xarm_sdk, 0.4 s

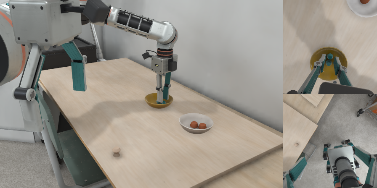R 412 78 316, 0 0 -100, 0 -100 0, 144. L 503 722 64, 0 0 -100, -50 -86 0, 27. Camera 638 -290 521, -20 89 -40, 97 22 1
right.set_servo_cartesian([411.7, 78.2, 315.6, -180.0, 0.1, 0.0])
right.set_gripper_position(849)
left.set_servo_cartesian([502.8, 721.7, 64.2, -179.9, 0.1, -30.1])
left.set_gripper_position(160)

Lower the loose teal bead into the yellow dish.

right.set_servo_cartesian([411.7, 78.1, 315.6, -180.0, 0.1, 0.0])
right.set_gripper_position(850)
left.set_servo_cartesian([489.5, 702.9, 149.7, -180.1, 0.3, -29.7])
left.set_gripper_position(428)
